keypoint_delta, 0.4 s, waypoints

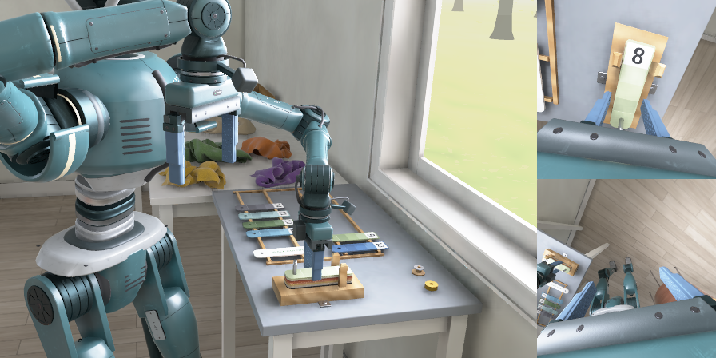R -86 256 796, 0 100 0, -53 0 -85, 110. L 113 606 1146, 0 100 -1, 22 -1 -98, 52. Base. Camera 668, 1 33 94, 100 -3 0

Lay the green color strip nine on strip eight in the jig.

R500500500 L505475514500500502500500502 B500500500
